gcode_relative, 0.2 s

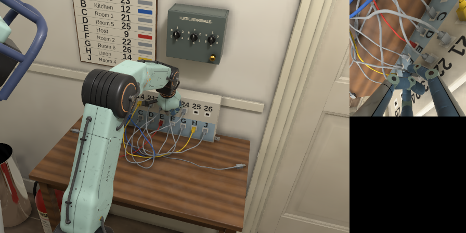R 597 -57 143, 44 0 -90, 90 0 44, 14, tips 0 26 111, 9 2 146, -9 2 146. Base. Camera -409 -289 843, 80 17 -57, 24 -97 6

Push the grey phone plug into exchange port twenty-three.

G91 G1 X5.0 Y-0.3 Z-0.3 A0.0 B0.0 C0.0 S14.6
M100 (thumb) 0.0 -0.1 -3.4
M100 (index) 7.4 0.8 3.2
M100 (middle) -9.9 3.9 4.2
